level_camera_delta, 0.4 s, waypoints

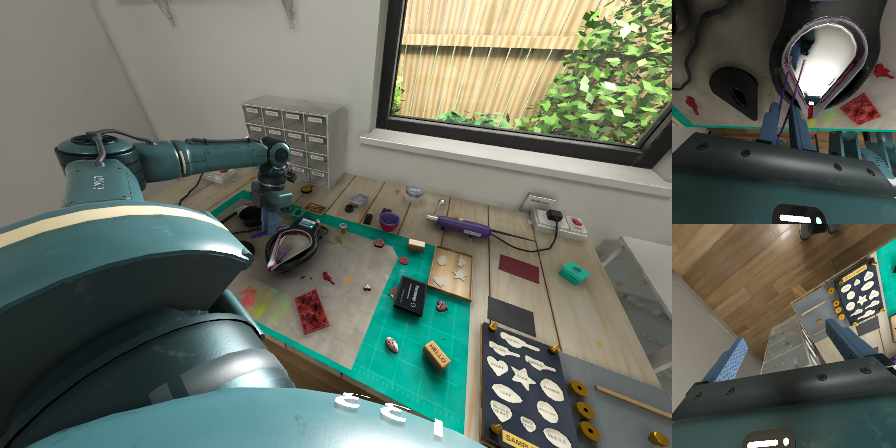R 511 181 -116, 0 100 0, -71 0 70, 110. L -184 433 496, -18 95 -24, 77 -1 -64, 16. Base. Head 45 40. Camera 548, 0 64 77, 100 0 0

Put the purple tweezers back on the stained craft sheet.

R500500500 L442513558511556481499 B500500500
